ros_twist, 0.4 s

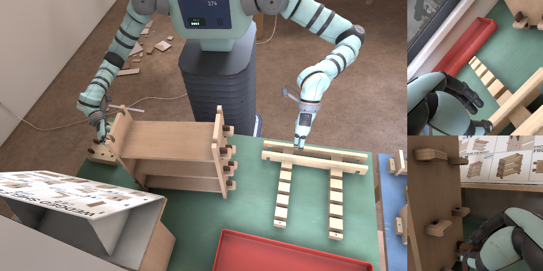R 567 -231 935, 8 77 -63, 97 7 21, 4, tips 14 29 104, 17 46 105, 4 45 105. L 460 371 916, -1 0 -100, -100 4 1, 20, tips 13 -23 105, 18 -56 105, 4 -55 105. Base. Camera 991 298 1692, -53 -26 -81, -23 96 -15

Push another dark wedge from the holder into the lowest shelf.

right_twist: {linear: {x: 0.001, y: 0.119, z: -0.072}, angular: {x: 0.02, y: -0.13, z: 0.06}}
right_gripper: {position: 0.000}
right_thumb: {thumb_x: -0.001, thumb_y: -0.003, thumb_z: 0.000}
right_index: {index_x: 0.002, index_y: 0.001, index_z: 0.003}
right_middle: {middle_x: 0.000, middle_y: 0.000, middle_z: 0.000}
left_twist: {linear: {x: 0.000, y: 0.001, z: 0.000}, angular: {x: 0.00, y: 0.00, z: 0.00}}
left_gripper: {position: 0.019}
left_thumb: {thumb_x: 0.000, thumb_y: 0.000, thumb_z: 0.000}
left_index: {index_x: 0.000, index_y: 0.000, index_z: 0.000}
left_middle: {middle_x: 0.000, middle_y: 0.000, middle_z: 0.000}
cmd_vel: {linear: {x: 0.000, y: 0.000}, angular: {z: 0.000}}
